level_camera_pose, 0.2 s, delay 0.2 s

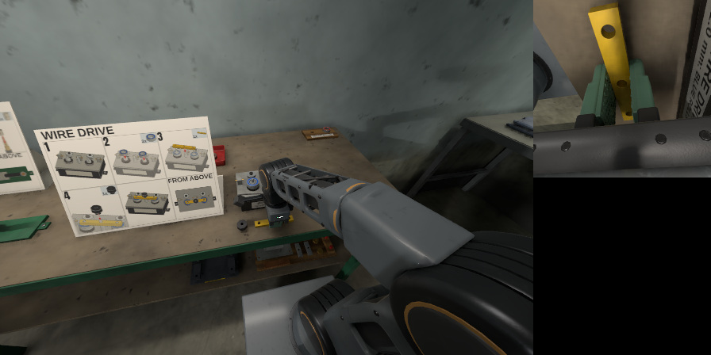R 24 470 306, -1 100 0, -19 0 98, 17. Base. Camera 483, 0 69 73, 100 0 0
R506617327499600500481500598017 B500500500

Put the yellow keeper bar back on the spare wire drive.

R506607326499600500481500598000
